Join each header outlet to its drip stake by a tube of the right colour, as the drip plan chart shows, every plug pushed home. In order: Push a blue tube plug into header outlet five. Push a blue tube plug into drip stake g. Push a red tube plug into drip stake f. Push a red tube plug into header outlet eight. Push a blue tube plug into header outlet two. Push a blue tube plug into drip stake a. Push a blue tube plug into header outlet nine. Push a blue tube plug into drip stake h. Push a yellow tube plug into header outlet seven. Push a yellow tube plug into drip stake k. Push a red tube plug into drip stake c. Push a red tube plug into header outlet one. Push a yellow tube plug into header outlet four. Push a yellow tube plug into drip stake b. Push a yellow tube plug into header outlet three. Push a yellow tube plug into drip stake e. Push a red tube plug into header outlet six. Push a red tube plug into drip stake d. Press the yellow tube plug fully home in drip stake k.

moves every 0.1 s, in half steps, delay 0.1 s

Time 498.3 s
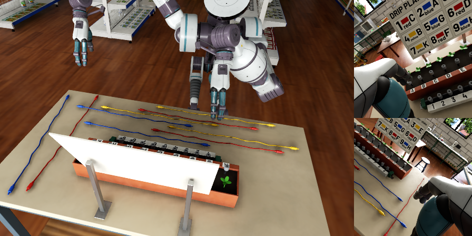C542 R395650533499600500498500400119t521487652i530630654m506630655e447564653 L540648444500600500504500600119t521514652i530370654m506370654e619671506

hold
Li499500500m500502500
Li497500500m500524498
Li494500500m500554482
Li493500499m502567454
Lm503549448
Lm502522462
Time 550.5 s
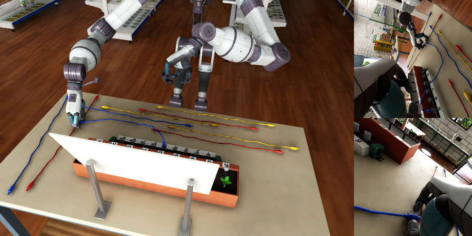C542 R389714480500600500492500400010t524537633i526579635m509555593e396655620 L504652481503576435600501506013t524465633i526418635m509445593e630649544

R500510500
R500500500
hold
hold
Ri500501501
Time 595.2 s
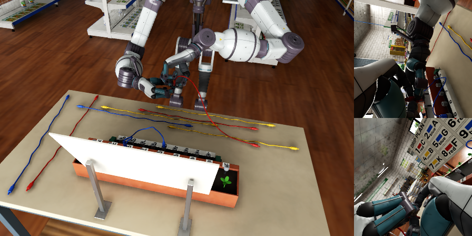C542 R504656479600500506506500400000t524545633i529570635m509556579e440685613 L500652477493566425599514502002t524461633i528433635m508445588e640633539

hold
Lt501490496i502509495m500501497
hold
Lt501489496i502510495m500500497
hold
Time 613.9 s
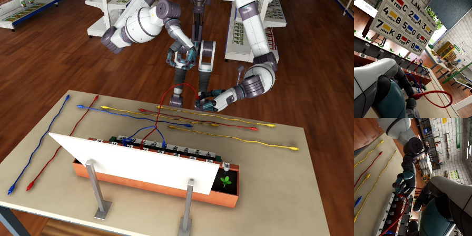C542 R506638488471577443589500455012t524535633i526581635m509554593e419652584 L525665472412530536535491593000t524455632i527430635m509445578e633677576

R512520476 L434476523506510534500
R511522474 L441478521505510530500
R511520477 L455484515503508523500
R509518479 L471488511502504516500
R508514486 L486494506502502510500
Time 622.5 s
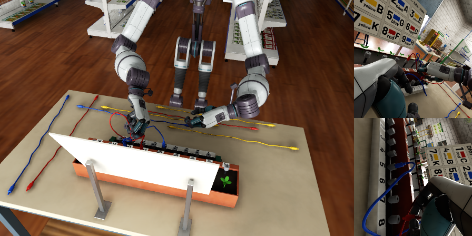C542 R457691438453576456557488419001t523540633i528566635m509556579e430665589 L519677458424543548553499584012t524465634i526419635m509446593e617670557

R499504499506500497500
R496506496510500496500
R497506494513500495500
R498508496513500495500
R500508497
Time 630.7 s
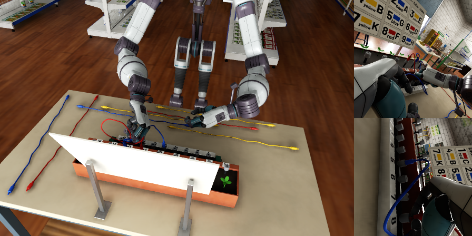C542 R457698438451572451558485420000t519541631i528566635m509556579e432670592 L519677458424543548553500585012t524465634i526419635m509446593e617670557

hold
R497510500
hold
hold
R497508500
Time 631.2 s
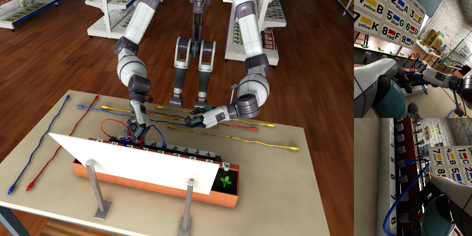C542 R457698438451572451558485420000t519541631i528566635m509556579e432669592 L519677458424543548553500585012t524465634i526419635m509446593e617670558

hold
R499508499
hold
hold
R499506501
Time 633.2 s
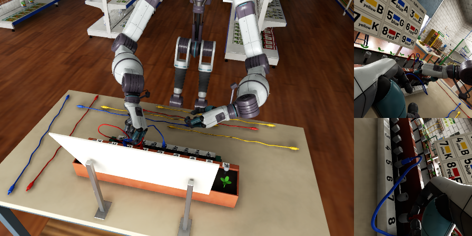C542 R456699437459586471556499417000t520541632i528565635m509556579e432660582 L519677458424543548553500585012t524465634i526419635m509446593e617670558

hold
R500506500
R499516499
R499524499
R497524500
hold
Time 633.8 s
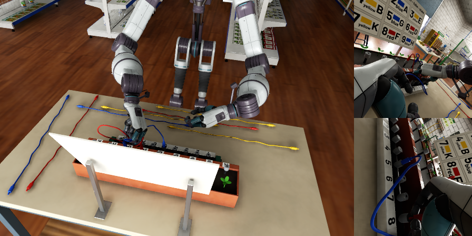C542 R456699437460587471556498417000t520540632i529565634m509556579e432660581 L519677458424543548553500585012t524465634i526419635m509446593e617670558

hold
hold
hold
hold
R499506499
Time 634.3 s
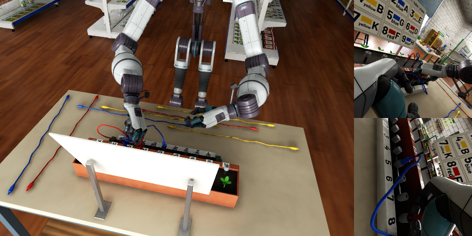C542 R456700437460587471556498417000t520540632i529565633m509556579e432660581 L519678458424543548553499585012t524465634i526419635m509446593e617670558

R499510501
hold
hold
hold
hold
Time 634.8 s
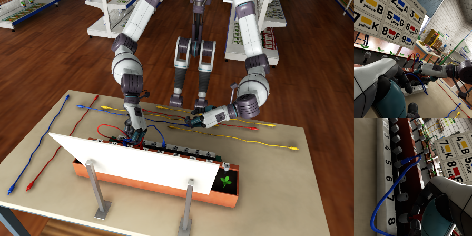C542 R456699437460587471556499417000t520540632i529565634m509556579e432660581 L519677458424543548553500585012t524465634i526419635m509446593e617670557

R497510500
R497508500
hold
hold
R499506499
hold
hold
R499504499
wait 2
R500498500
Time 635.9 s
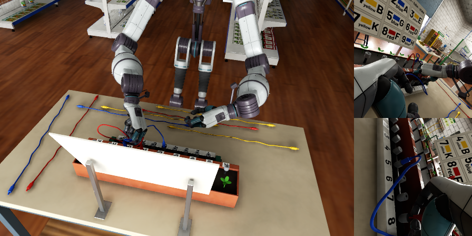C542 R456699437460587471556499417000t520540632i529565634m509556579e432660581 L519677458424543548553500585012t524465634i526419635m509446593e617670557

R500492500
R499484499
R500478500
R500476500
R500478500
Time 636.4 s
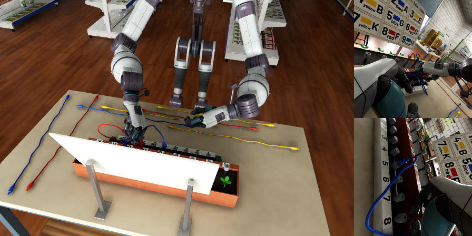C542 R456696437459587471556499417000t521540632i528565635m509556579e432659580 L519677457424543548553500585012t524465634i526419635m509446593e617670557

R500482500
R500488500
R499496501
hold
hold
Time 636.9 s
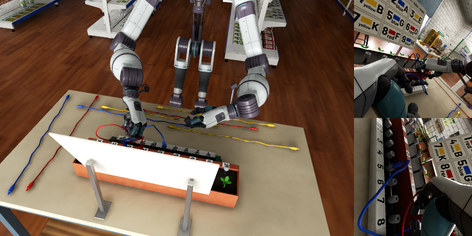C542 R456691437459587471556499417000t521540632i528565635m509556579e431658580 L519677458424543548553500585012t524465634i526419635m509446593e617670557

R500502500
hold
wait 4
L497504509500496500500
L495506520499490501500
R501502501 L490510537500484503500
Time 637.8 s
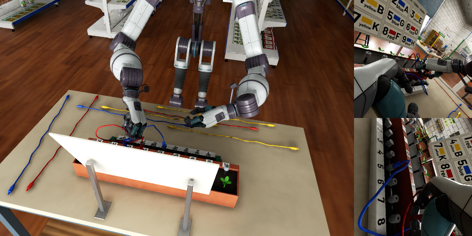C542 R456691437460587471556499417000t521540632i528565635m509556579e431658580 L518678459423543547552500586012t524465634i526419635m509446593e617670558

L486512550499480504500
L486512556497478506500
L486512553497478506500
L488510541499482504500
L491508527500488503500
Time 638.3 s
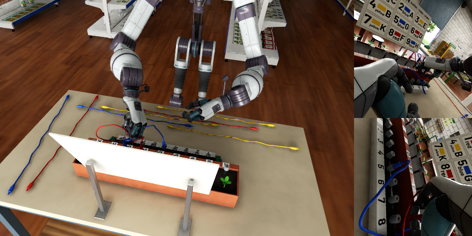C542 R456691437460587471556499417000t521540632i528565635m509556579e431658580 L514680471414541531535503594012t524465634i526419635m509446593e624681576

L496504513500494503500
hold
hold
R500502500
L501500499
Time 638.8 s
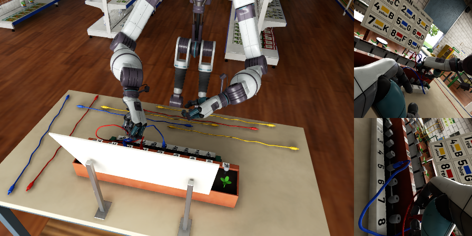C542 R456692437459587471556499417000t521540632i528565635m509556579e431658580 L514681473412540527531504595012t524465634i526419635m509446593e625684581

L510496498497502497500
L524492495491504492500
L544484492484508488500
L561480489480512484500
R500494500 L573476487475514479500
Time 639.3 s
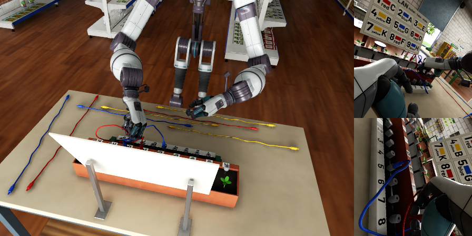C542 R456692437460587471556499417000t521540632i528565635m509556579e431658580 L520679472416548527535509593012t524465634i526419635m509446593e628681580

R500488500 L578474488473516479500
R500474506 L579474487471516478500
R503462514 L578474488473516477500
R506446531 L578474488473516477500
R512438545 L578474488473516479500
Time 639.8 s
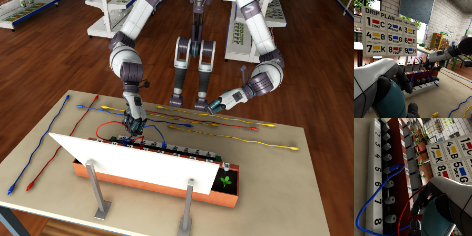C542 R456685439459587471556499417000t521540632i528565635m509556579e429657580 L542673468432570522551523583012t524465634i526419635m509446593e642671575

R524442550503502497500 L578476488473516479500
R539450546504506493500 L578478488473514477500
R564470531504510484500 L578480488473514477500
R585492515504512479500 L579480487474516478500
R596508503505516474500 L579480487474516478500
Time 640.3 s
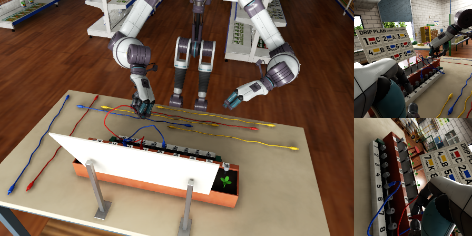C542 R467673450466590474552495415000t521540632i528565635m509556579e427658583 L563668465451586509567531568012t524465634i526419635m509446593e655661574

R602512497506518473500 L578480488473516477500
R603514496505518472500 L576482490473514477500
R602512497505518472500e566520486 L576480490473514479500
R602514497505518472500e542506485 L578480491473516479500
R602514497504518473500e525494482 L578482491473516477500
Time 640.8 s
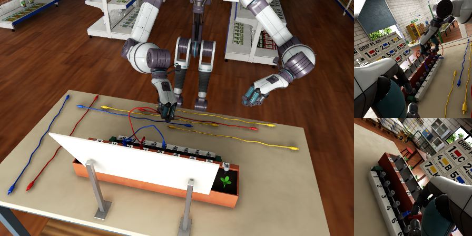C542 R495676450487598483535489407000t521540632i528565635m509556579e445665579 L585663461469595491581531549012t524465634i526419635m509446593e665652575

R602516497504516473500e511486480 L578484491473514477500
R602514497502516472500e518490481 L576482490473514477500
R599516498504518470500e544508492 L578482491473514477500
R600518499504518470500 L578484491474514478500
R602516500504516470500 L578484491474516478500
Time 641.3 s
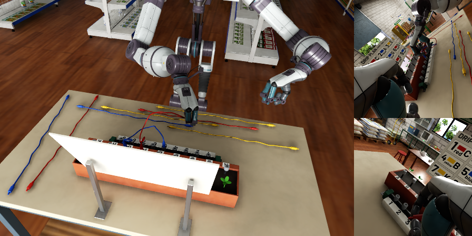C542 R523680449510599487515486402000t521540632i528565635m509556579e453664575 L607658458487594468593523530012t524465634i526419635m509446593e675644579

R602518500505516472500 L579486490473516477500
R593520498504518473500e569522505 L578484491471514478500
R583530497504518473500e541512503 L578484491473514479500
R565542498502518472500e529516511 L575486491474514478500
R547550497502518472500 L568486490475512479500
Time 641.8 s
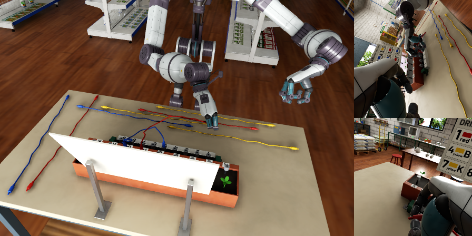C542 R549687449533594488496489401000t521540632i528565635m509556579e470670575 L629654454499584446599509513012t524465634i526419635m509446593e683638586

R532562498504518470500 L551492493481508485500
R527566495504518470500e523526528 L534494496487506490500
R525568494504518473500e509516520 L518496498
R522564494502518474500e503510514
R524556495502514477500e500506508
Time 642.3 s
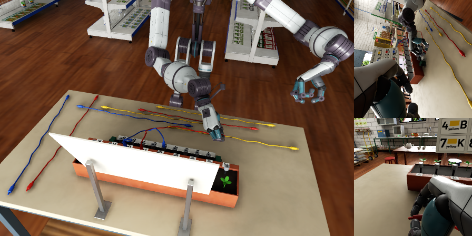C542 R559702448554583484478496403000t521540632i528565635m509556579e478675581 L639651452504576436600500506012t524465634i526419635m509446593e687635591

R523544497501510484500e499500499
R524532495500506492500e498492490
R524524495e505490489
R524518495e508490488
R520518497e508492488
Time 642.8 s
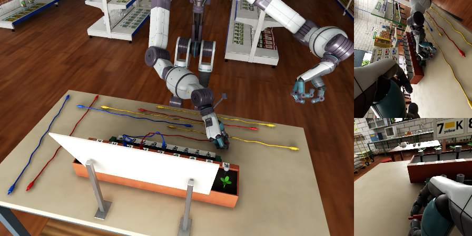C542 R566712446561577481471500404000t521540632i528565635m509556579e478675580 L639651452504577436600500506012t524465634i526419635m509446593e687635591

R516512498e501492487
R510506498e497490489
Re498494493
R501506499
hold
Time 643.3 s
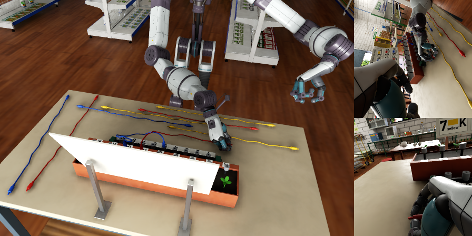C542 R569714446561577481471500404000t521540632i528565635m509556579e478672578 L639651453504577436600500506012t524465634i526419635m509446593e687635591

hold
hold
hold
L500500497
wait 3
R500502500
hold
hold
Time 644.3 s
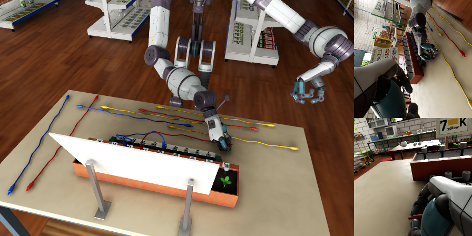C542 R569714446561577482471500404000t521540632i528565635m509556579e478672577 L639652452504577436600500506012t524465634i526419635m509446593e686635590

hold
R500500500
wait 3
Rt503512496i502489494
Rt501503499i500496498
Rt500499500i499500500
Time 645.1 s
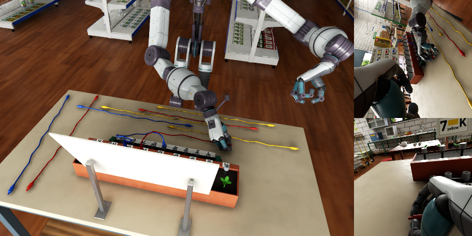C542 R569714446561577481471500404000t521540632i530565635m509556579e478672578 L639652452504577436600500506012t524465634i526419635m509446593e686635590

Ri499501500
Rt500499500
Ri500500499
Rt500496500i499503499
Rt502493501i499510499m500499505
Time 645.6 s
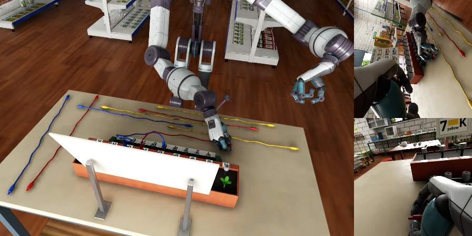C542 R569714446561577481471500404003t521538632i528568635m509556579e478672577 L639652452504577436600500506012t524465634i526419635m509446593e686635590

Rt503490501i497516499m500498509
Rt504491501i498511500m500499511
Rt502497500
Rt501502500i500500501m500501505
Rt500505500m500500503
